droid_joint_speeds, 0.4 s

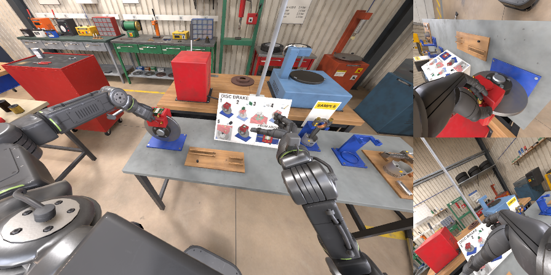R joints 31 20 -40 139 -7 -77 115, 486 -10 1194, 57 79 -23, 82 -56 9, 81, tips 13 -10 103, 18 89 104, 3 90 105, -11 90 102, -24 88 86. L joints 59 84 -63 89 92 -50 -97, 524 528 1034, 56 50 -66, -21 86 47, 22, tips 13 -22 105, 20 -57 106, 6 -56 104, -8 -34 55, -18 -33 50. Torso joints 788. Base. Camera 122 32 1460, 64 27 -72, 38 -92 0

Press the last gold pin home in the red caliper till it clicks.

[-0.01, 0.00, 0.00, 0.02, 0.00, -0.01, 0.00, 0.00, 0.000, 0.000, 0.000, 0.000, 0.000, 0.000, 0.000, 0.000, 0.000, 0.000, 0.000, 0.000, 0.000, 0.000, 0.000, -0.08, 0.23, -0.03, 0.36, -0.04, 0.09, 0.25, 0.70, 0.000, 0.000, 0.000, 0.000, 0.000, 0.000, -0.002, 0.000, 0.005, 0.000, 0.000, 0.000, 0.000, 0.000, 0.000, 0.000, 0.001, 0.000, -0.004]
